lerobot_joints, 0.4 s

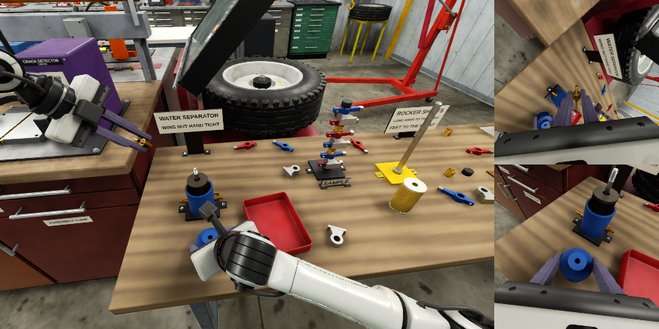R joints 46 3 -79 102 -158 71 40, 404 187 22, 42 51 -75, 77 -64 0, 73. L joints 81 86 -72 106 -80 62 100, 506 382 213, 51 -33 -80, 83 -5 56, 20. Torso joints 350. Base. Head 15 41. Camera 151 22 527, 72 20 -66, 26 -96 0
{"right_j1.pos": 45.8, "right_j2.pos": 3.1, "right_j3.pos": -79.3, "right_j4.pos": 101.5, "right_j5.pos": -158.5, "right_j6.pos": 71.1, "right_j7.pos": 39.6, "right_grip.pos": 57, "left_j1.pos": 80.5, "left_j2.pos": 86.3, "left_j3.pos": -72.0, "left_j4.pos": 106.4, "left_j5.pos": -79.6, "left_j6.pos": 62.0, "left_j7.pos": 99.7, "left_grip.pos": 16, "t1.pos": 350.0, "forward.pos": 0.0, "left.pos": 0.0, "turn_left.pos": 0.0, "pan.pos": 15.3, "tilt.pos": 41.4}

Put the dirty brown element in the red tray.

{"right_j1.pos": 45.8, "right_j2.pos": 3.2, "right_j3.pos": -79.3, "right_j4.pos": 101.6, "right_j5.pos": -158.4, "right_j6.pos": 71.1, "right_j7.pos": 39.6, "right_grip.pos": 73, "left_j1.pos": 80.6, "left_j2.pos": 86.3, "left_j3.pos": -72.0, "left_j4.pos": 106.4, "left_j5.pos": -79.6, "left_j6.pos": 62.0, "left_j7.pos": 99.7, "left_grip.pos": 0, "t1.pos": 350.0, "forward.pos": -0.2, "left.pos": 0.0, "turn_left.pos": 0.0, "pan.pos": 15.2, "tilt.pos": 41.3}
